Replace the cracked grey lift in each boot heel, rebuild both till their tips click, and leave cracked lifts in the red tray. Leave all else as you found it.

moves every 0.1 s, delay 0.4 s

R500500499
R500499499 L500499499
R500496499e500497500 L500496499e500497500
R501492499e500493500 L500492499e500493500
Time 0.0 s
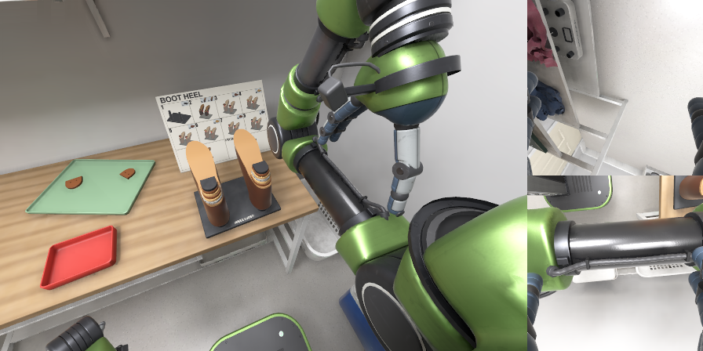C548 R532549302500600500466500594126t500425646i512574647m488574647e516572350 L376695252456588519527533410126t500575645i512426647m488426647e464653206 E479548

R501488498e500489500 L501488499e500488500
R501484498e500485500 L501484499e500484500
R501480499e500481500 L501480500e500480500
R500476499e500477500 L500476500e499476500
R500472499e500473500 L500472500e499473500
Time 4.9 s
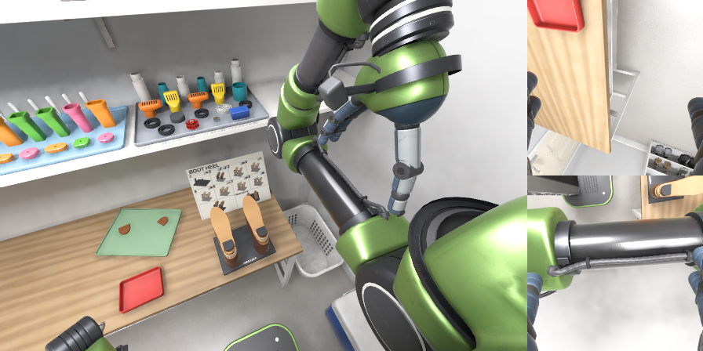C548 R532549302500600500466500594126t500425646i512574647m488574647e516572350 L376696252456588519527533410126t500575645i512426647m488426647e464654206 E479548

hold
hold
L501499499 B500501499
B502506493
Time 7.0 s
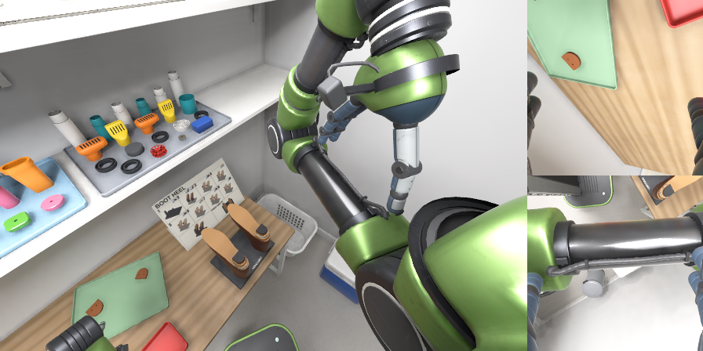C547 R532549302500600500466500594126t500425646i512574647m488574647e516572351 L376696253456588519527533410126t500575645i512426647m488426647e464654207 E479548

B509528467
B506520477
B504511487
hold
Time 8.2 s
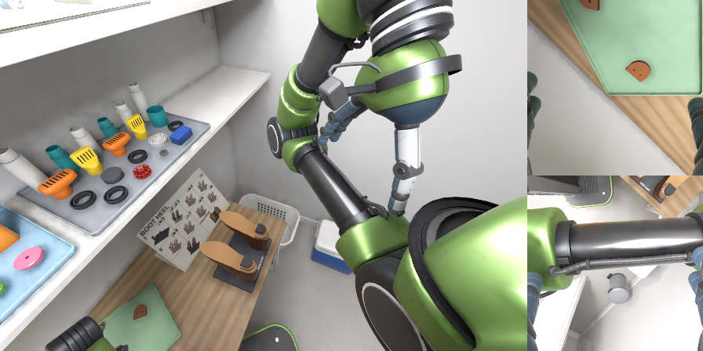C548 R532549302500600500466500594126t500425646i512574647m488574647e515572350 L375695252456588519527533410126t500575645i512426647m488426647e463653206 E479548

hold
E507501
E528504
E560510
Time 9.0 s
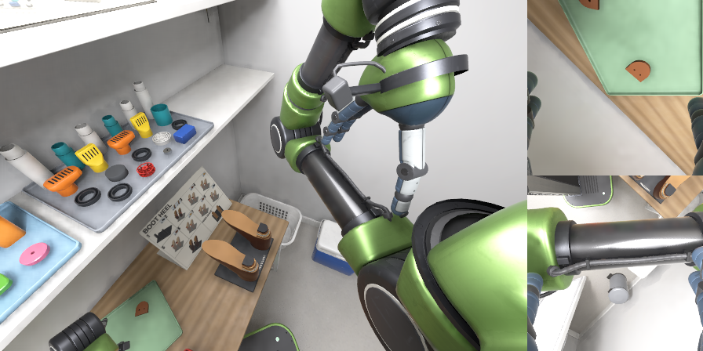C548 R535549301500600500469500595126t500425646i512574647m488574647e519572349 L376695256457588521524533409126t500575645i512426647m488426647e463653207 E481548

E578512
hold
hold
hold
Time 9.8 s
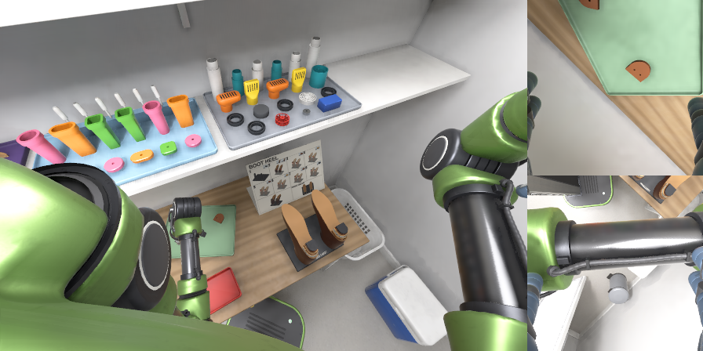C554 R571547262500600500538500593126t500425646i512574647m488574647e591570309 L422693330481588544459533415126t500575645i512426647m488426647e456651237 E521554

R501506498496494498500t500507500i500493500m500493500 L509502506503499499500t500492500i500508500m500508500
R504513498491487496500t500512500i500488500m500488500 L520506513506498497500t500488500i500512500m500512500
R507522500484478493500t500511500i500489500m500489500 L537511520510496494500t500489500i500511500m500511500
R510529503480471491500t500511499i500490499m500490499 L552514523512494491500t500489500i500511500m500511500
R513534507478465488500t500511500i500489500m500489500 L564515519512490488500t500489500i500511500m500511500
R516538511477462487500t500511500i500489500m500489500 L571515510510487485500t500489500i500511500m500511500
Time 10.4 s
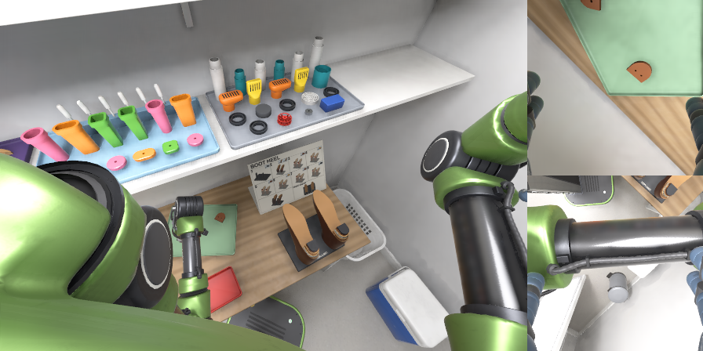C554 R571547261501600498535502594123t500429646i512569647m488569647e591570308 L423694332481587545459535416123t500571646i512431647m488431647e456651237 E522554

R518542516478459486500t500512500i500488500m500488500 L572513496507484483500t500489500i500511500m500511500
R520547520479458486500t500507500i500496500m500496500 L571511484504482483500t500489500i500510500m500510500
R520552524481457486500t500508500i500494500m500494500 L567508474501480483500t500493500i500505500m500505500
R520556528482456488500t500502500i500497500m500497500 L563506467498479483500t500499500
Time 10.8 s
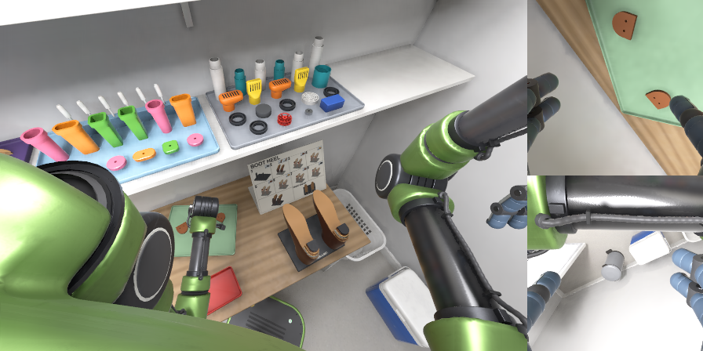C554 R576557262514597478505521598094t500444646i512555647m488555647e575587310 L440698338485583554470548418094t500556646i512445647m488445647e450651237 E522554

R520562533482456490500t500503500i500496500m500496500 L560504462495478483500t500495500i500504500m500504500
R520567536483455492500t500509499i500493500m500493500 L559501459493478484500t500484498i500512499m500512499
R518571538484456495500t500520497i500486499m500486499 L558498456490477484500t500496500i500503500m500503500
R516574539486458498500t500504500i500496500m500496500 L558495453488477485500t500504500i500498500m500498500
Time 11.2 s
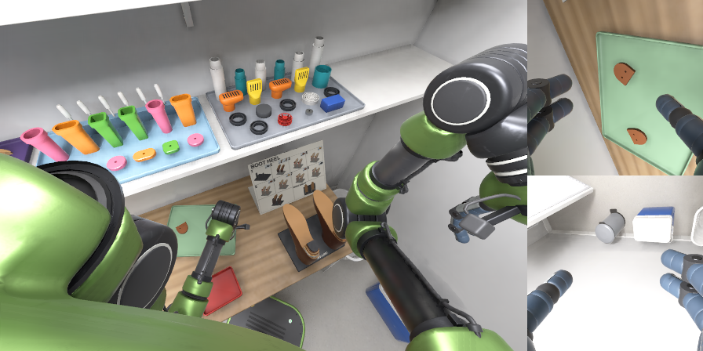C554 R583572269541586469467546583076t500454646i512547647m488547647e556614300 L463701334488582555496555417073t500545646i512455647m488455647e442651237 E522554

R513576539487461502500t500493501i500504500m500504500 L558490449486477485500i500495500m500495500
R509577539489464505500t500488501i500507500m500507500 L559486446484478486500
R505578538491467509500 L558482444482479487500
R501579536493470513500 L556479442480480488500
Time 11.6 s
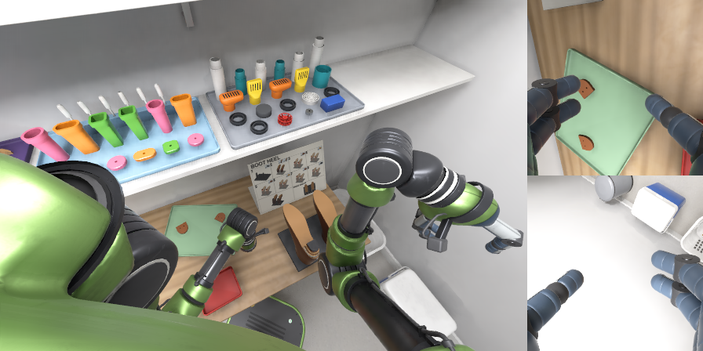C554 R590593281562576478439563548053t500467644i512537646m488537646e548640275 L482702321489588546527547416059t500537645i512461647m488461647e435651239 E522554

R498579534494473516500 L553476443479482490500
R495580533495475519500 L549475445479484491500
R493580532495478521500 L540477452482487493500
R490580531495480522500 L530480462485490495500
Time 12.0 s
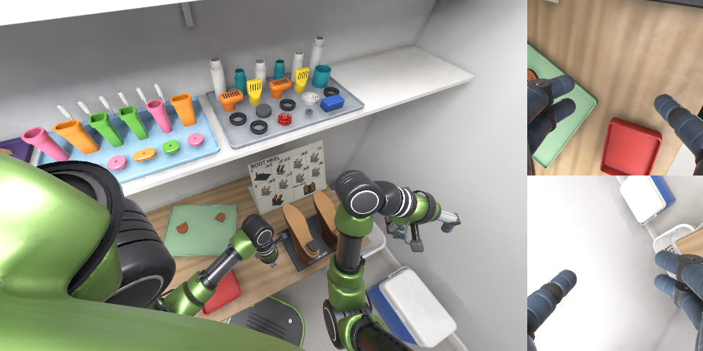C554 R593618295563577493424563512069t500456645i512543647m488543647e550652249 L500698304493596528553528420070t500544646i512457647m488457647e431651246 E522554

R488579531495482524500 L518487475490494497500
R486578531495483525500
R485577530495485526500 L503497494
R485573528495487525500
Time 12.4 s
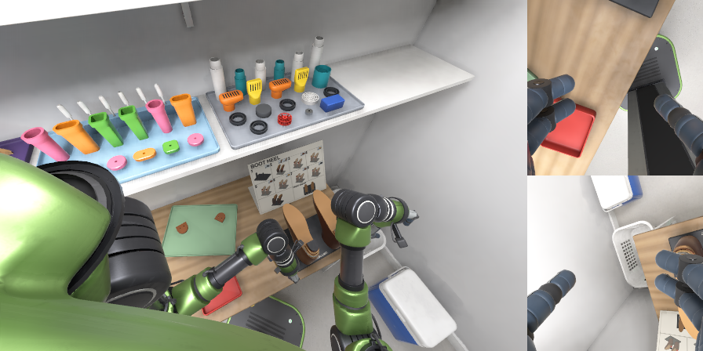C554 R591644306547588503413547485070t500456645i512543646m488543646e552655235 L515691287498600507568507427070t500544646i512457647m488457647e432653253 E522554

R487562523496490523500
R489549518497493519500
R493530511499496512500
hold
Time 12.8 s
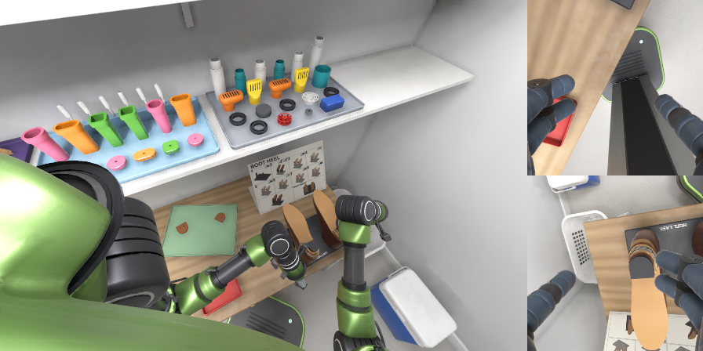C554 R586670317521598502408520466070t500456645i512543646m488543646e553655231 L519688283500600500571501429070t500544646i512457647m488457647e433653255 E522554

R499504501
hold
hold
hold
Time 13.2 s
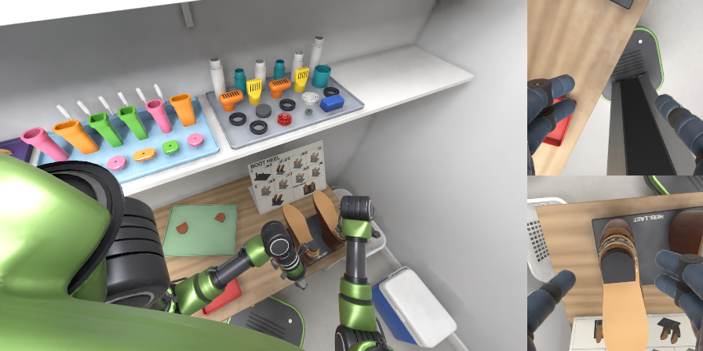C554 R582685322501600500409501458070t500456645i512543646m488543646e554655233 L519688282500600500571500429070t500544646i512457647m488457647e433653255 E522554

R498513504500499500500t500505500i500495500m500495500
R496526508500498500500
R494533509t500505500i500495500m500495500
R495532507500498501500t500505500i500495500m500495500
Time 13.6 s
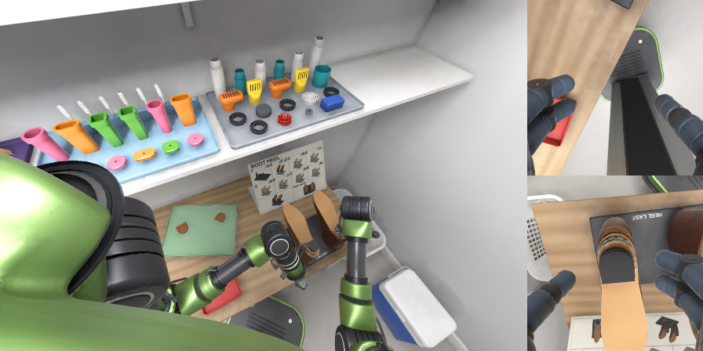C554 R582686322500600500409500458070t500456645i512543646m488543646e554655233 L519688282500600500570500429070t500544646i512457647m488457647e433653255 E522554

R497525504t500505500i500495500m500495500
R498518502t500505500i500495500m500495500
R499511500t500505500i500495500m500495500
Rt500505500i500495500m500495500
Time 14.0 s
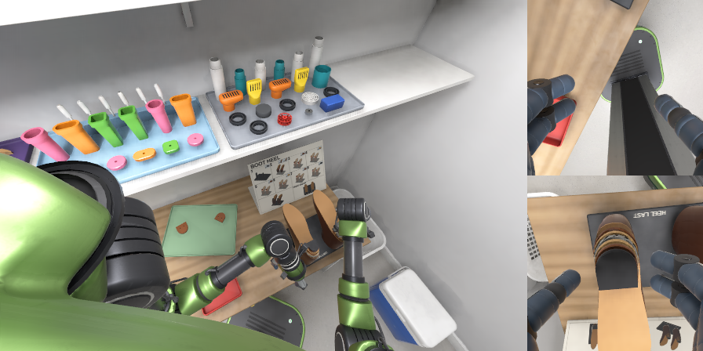C554 R581693325500600500410500457060t500461645i512538646m488538646e554655233 L519688282500600500570500429070t500544646i512457647m488457647e433653255 E522554

Rt500505500i500495500m500495500
Rt500505500i500495500m500495500
Rt500502500i500495500m500499500
Rt500503499i500498499m500498499
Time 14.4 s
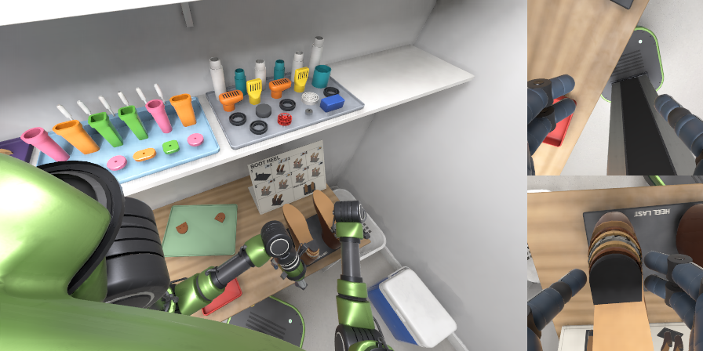C554 R580699326499600500410499456049t500467645i512533647m488533647e554655233 L519688282500600500570500429070t500544646i512457647m488457647e433653255 E522554

Rt500509497i500494498m500493498
Rt500516495i500489497m500488497
Rt500516495i500488497m500487497
Rt500515496i500487497
hold
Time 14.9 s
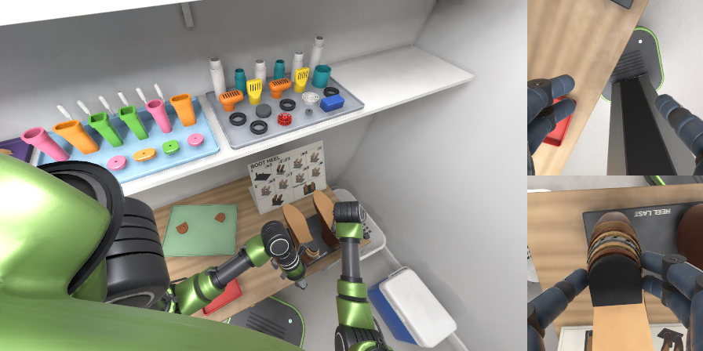C554 R580700326499600500410499456043t500469646i512529647m488530647e554655233 L519688282500600500570500429070t500544646i512457647m488457647e433653255 E522554

hold
R499498499
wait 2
R499490499 Lt500496500i500504500m500504500
R499482499 L501500500t500495500i500505500m500505500
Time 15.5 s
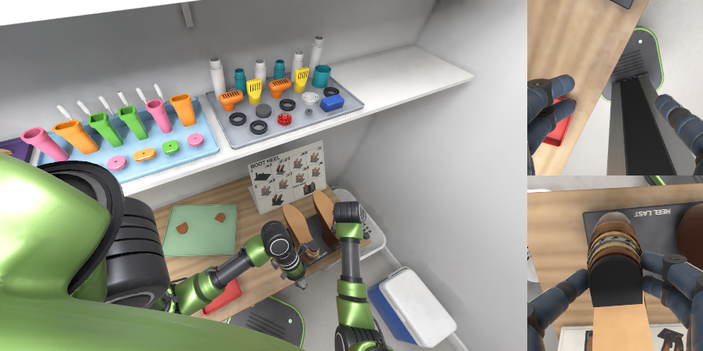C554 R580700326499600500410499456040t500472644i512529646m488529646e554655233 L519688282500600500570500429070t500544646i512457647m488457647e433653255 E522554

R500474499 L510500506i500505500m500505500
R502471499 L521500514500502500500t500495500i500505500m500505500
R514470502 L537500525500504500500t500497500i500502500m500502500
R529470505 L550500534500507500500t500487498i500509499m500509499
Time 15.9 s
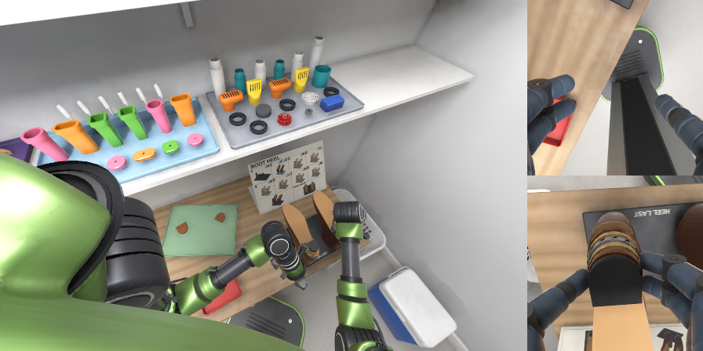C554 R580699325499600499410499456040t500471645i512529646m488529646e554655233 L519688282500600500570500429069t500544646i512458647m488458647e433653255 E522554

R545476509 L559500540500508500500t500496499i500503500m500503500
R556483511500501500500 L563500542500510500500t500488498i500510499m500510499
R562488512 L564499543500511500500t500505501i500498501m500498501
R563490512 L564499543500512499500
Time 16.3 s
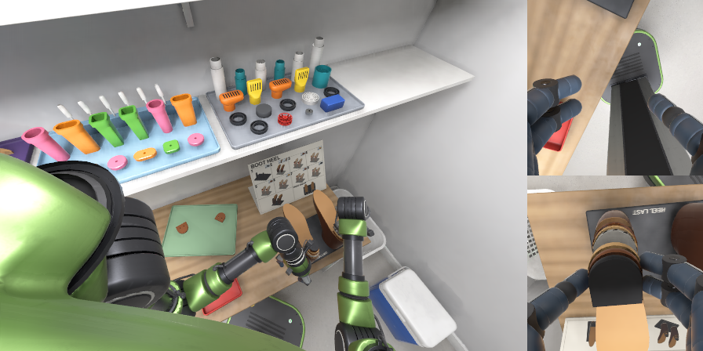C554 R582691326499600500410500456040t500471645i512529646m488529646e555655235 L525689286500600500569500428057t500538646i512463647m488463647e440655259 E522554

R563490512 L564499543500512499500t500507501
R563490512500501499500 L564499543501512499500i500498500m500498500
R562490512 L563499543501511499500
R558491512 L561499542501509499500
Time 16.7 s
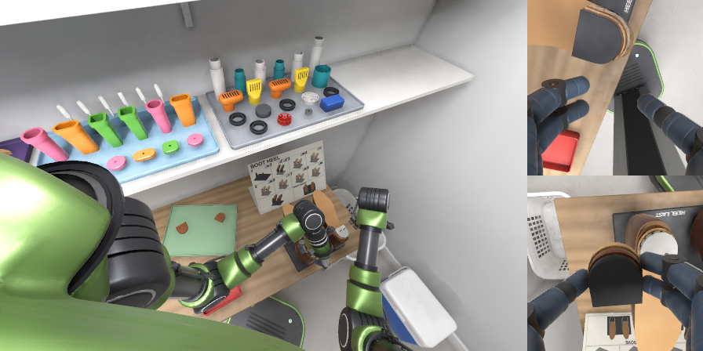C554 R597684329499600500410499456040t500471645i512529646m488529646e558653242 L544689299499600500561500421041t500528644i512470646m488470646e461655271 E522554

R549492510 L551501535500507499500
R537493507 L539502527500505499500
R522495503 L522502516
R509496501
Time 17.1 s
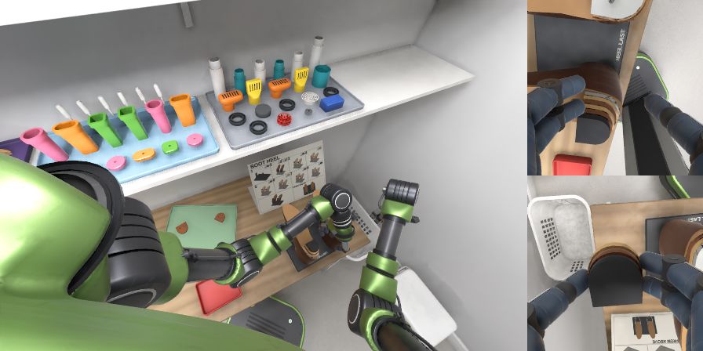C554 R618682333499600499410499457040t500471645i512529646m488529646e566650251 L565689313499600500550500413052t500535645i512466647m488466647e483647284 E522554

hold
R499498499501500499500
hold
hold
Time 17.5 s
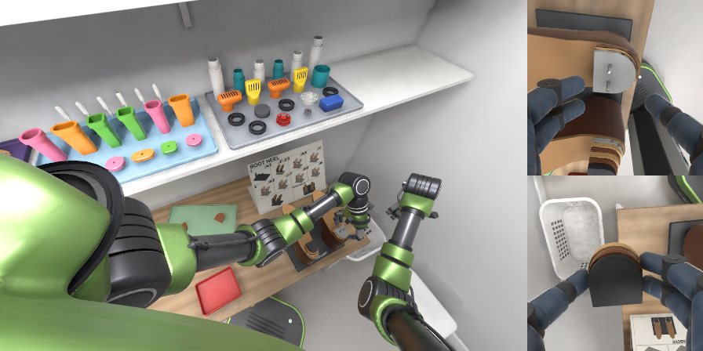C554 R631680336499600499410499457040t500471645i512529646m488529646e572646256 L579690323499600499544500410053t500535645i512466647m488466647e497637293 E522554

hold
hold
L499499499
R497498500 L498499499
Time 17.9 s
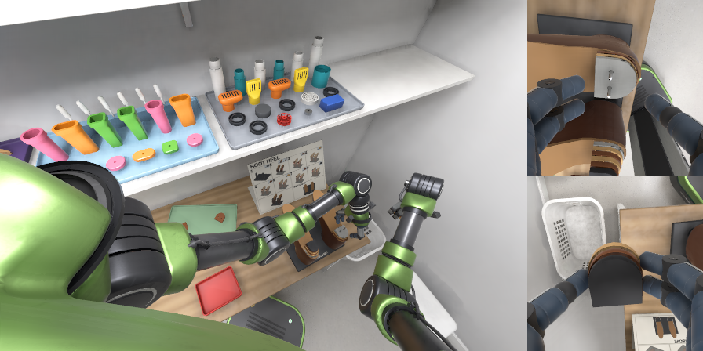C554 R633679336500600500410500457040t500471645i512529646m488529646e573646257 L580690324500600500544500410053t500535645i512466647m488466647e499636294 E522554

hold
R497499500 L498499499
hold
hold
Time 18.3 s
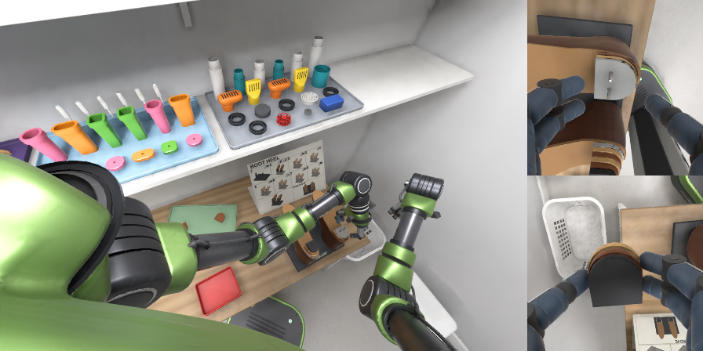C554 R633680336500600500410500457040t500471645i512529646m488529646e573646257 L580690324500600500544500410053t500535645i512466647m488466647e498636294 E522554

hold
hold
L498507499t500495500i500505500m500505500
L498516499501501500500
L498521500t500495500i500505500m500505500
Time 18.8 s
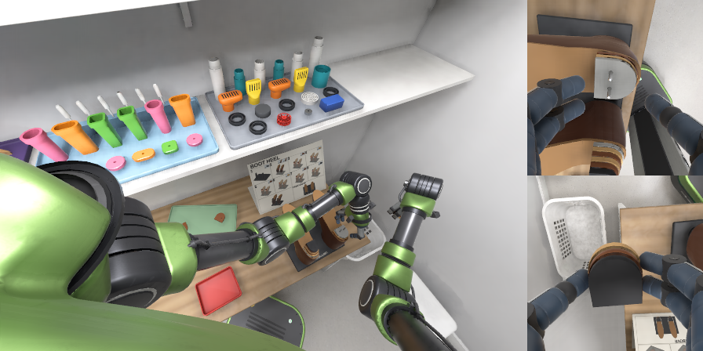C554 R632680336500600500410500457040t500471645i512529646m488529646e573646257 L580690324500600500544500410053t500535645i512466647m488466647e499636294 E522554

L498520500t500495500i500506500m500506500
L498516500500501500500t500495500i500506500m500506500
L498511499t500495500i500506500m500506500
L499506499t500495500i500506500m500506500
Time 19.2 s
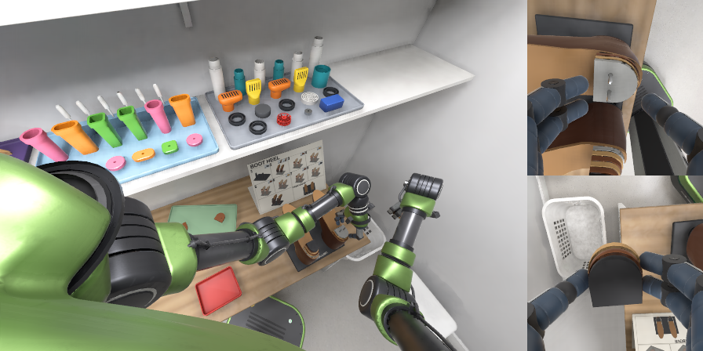C554 R632680336500600500410500457040t500471645i512529646m488529646e573646257 L580693324500600500544500410045t500532645i512469647m488469647e499636294 E522554

Lt500495500i500506500m500506500
Lt500495500i500506500m500506500
Lt500496499i500503499m500503499
Lt500490496i500508497m500508497
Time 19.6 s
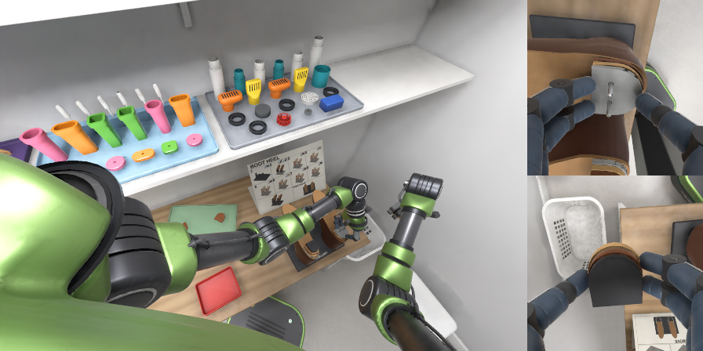C554 R632680336500600500410500457040t500471645i512529646m488529646e573646257 L580699324500600500543500410033t500526645i512476647m488476647e499636294 E522554

Lt500483494i500513495m500513495
Lt500482493i500515495m500515495
L498500499
L498495499
L498485499
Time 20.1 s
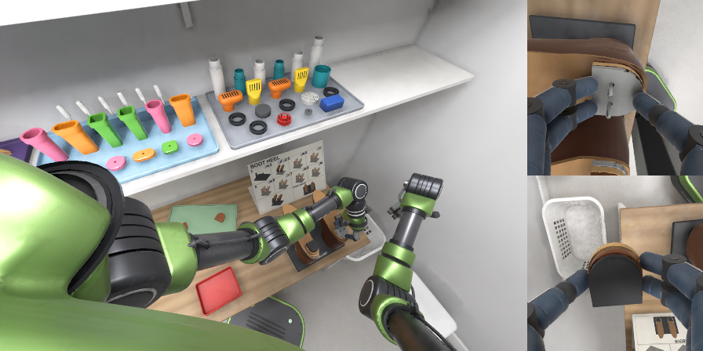C554 R632680336500600500410500457040t500471645i512529646m488529646e573646257 L580699324500600500543500410030t500524645i512477647m488477647e499636294 E522554

L498474499
L498466499
L488466494500502500500
L469470487501505500500
L448480477503507499500
L431491470505509497500
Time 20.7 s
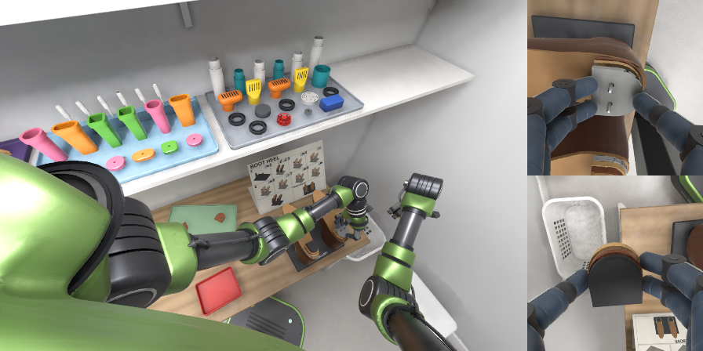C554 R632680336500600500410500457040t500471645i512529646m488529646e573646257 L580695324500600500543500410030t500524645i512477647m488477647e499636294 E522554

R498498499 L421500464507511494500
L416505461511513491500
L416510461513515490500
L417518463514517492500
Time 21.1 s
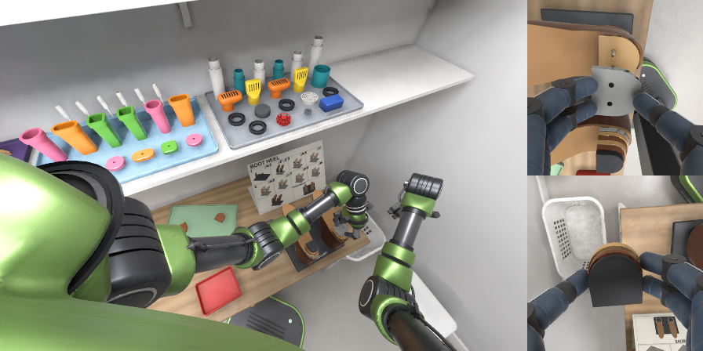C554 R632680336500600500410500457040t500471645i512529646m488529646e573646257 L573686321501600501539501408030t500524645i512477647m488477647e492641290 E522554

L419526466514519497500
L421532469513520502500
L422534470511522506500
L423535470509522508500
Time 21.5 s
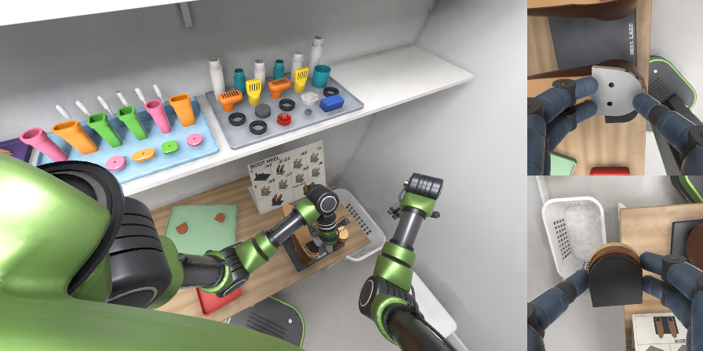C554 R632680336500600500410500457040t500471645i512529646m488529646e573646257 L548687310511599511527508404030t500524645i512477647m488477647e467653275 E522554

L423534469507522510500
L422532467505522512500
L422530466503521513500
L422528465501520514500
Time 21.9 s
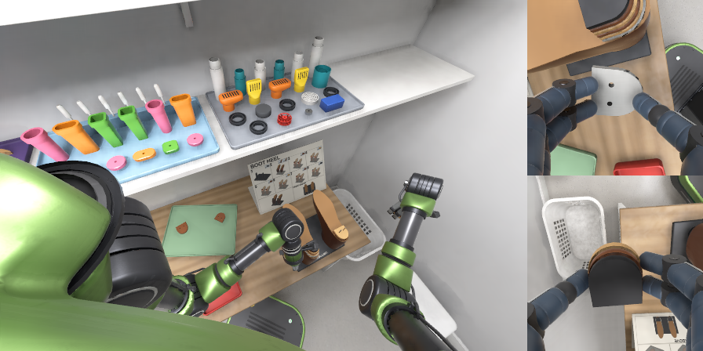C554 R633680336500600500410500457040t500471645i512529646m488529646e574646257 L523696300516596523506522403030t500524645i512477647m488477647e442655259 E522554

L423527464500519515500
L423526463499517515500
L423527464499516513500
L423530465501515510500
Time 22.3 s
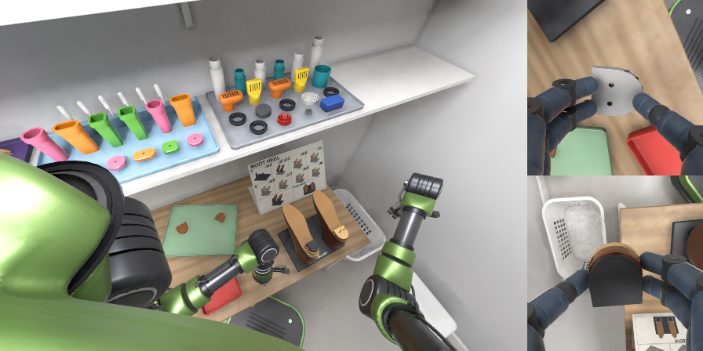C554 R633680336500600500410500457040t500471645i512529646m488529646e574646257 L498707291511596526479528406030t500524645i512477647m488477647e422649247 E522554

L428533468502514506500
L437533472503512504500
L446532476502510503500
L459534482502507502500
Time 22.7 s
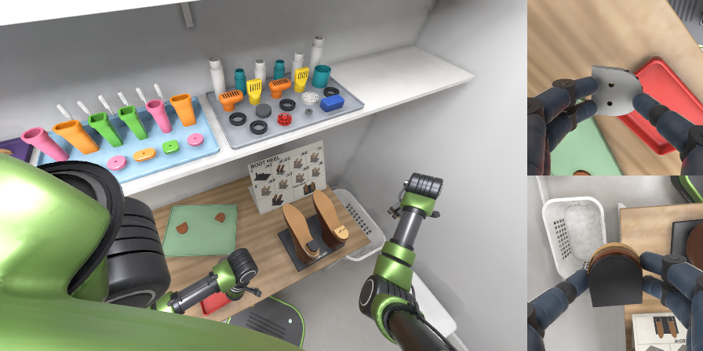C554 R633680337500600500410500457040t500471645i512529646m488529646e574646257 L473716279501597524457522413030t500524645i512477647m488477647e406641239 E522554

L473537488501505502500
L485536494
L493530497
L498520497
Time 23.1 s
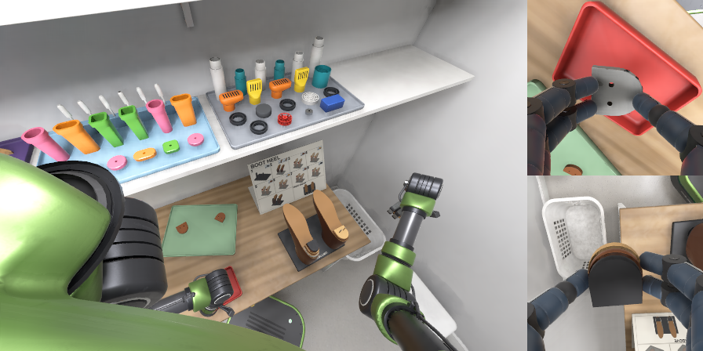C554 R633679337500600500410500457040t500471645i512529646m488529646e574646258 L452727271499596527443522421030t500524645i512477647m488477647e391630240 E522554

hold
hold
hold
hold
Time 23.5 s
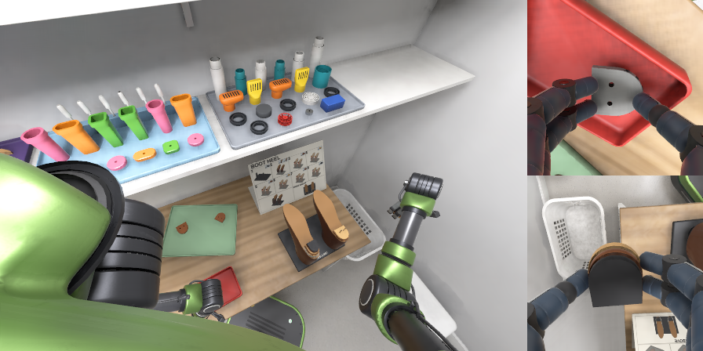C554 R633680337500600500410500457040t500471645i512529646m488529646e574646257 L445738268499596528439521423030t500524645i512477647m488477647e388630252 E522554

hold
hold
hold
L501500498
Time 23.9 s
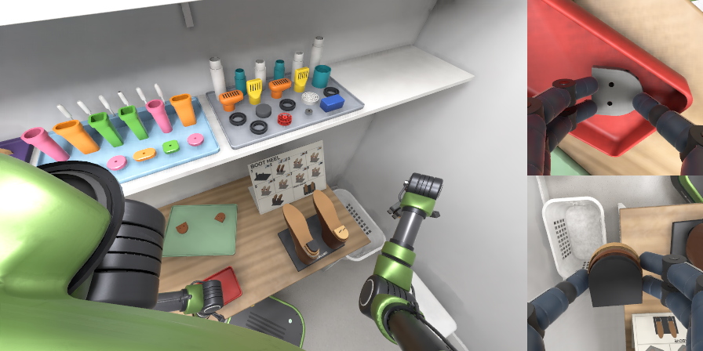C554 R633680337500600500410500457040t500471645i512529646m488529646e574646258 L444741268499596528439521423030t500524645i512477647m488477647e389631254 E522554

hold
hold
hold
hold
